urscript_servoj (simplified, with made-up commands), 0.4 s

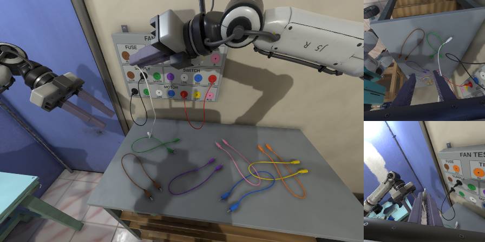R joints 106 29 -85 100 -91 33 52, 531 120 397, 42 84 -36, 66 -55 -52, 11. L joints 76 56 -57 75 -59 96 109, 501 255 223, -6 -71 -71, 100 -9 0, 49. Torso joints 305. Base. Head 0 40. Camera 155 0 503, 77 0 -64, 0 -100 0
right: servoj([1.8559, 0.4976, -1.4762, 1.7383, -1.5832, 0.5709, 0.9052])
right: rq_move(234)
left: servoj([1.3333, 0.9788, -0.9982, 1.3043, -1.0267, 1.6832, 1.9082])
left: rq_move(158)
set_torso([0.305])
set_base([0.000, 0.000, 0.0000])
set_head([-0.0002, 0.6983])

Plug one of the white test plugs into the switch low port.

right: servoj([1.8749, 0.5077, -1.4129, 1.7167, -1.4999, 0.5871, 0.8469])
right: rq_move(255)
left: servoj([1.3324, 0.9790, -0.9985, 1.3051, -1.0274, 1.6820, 1.9074])
set_base([0.000, 0.000, 0.0002])
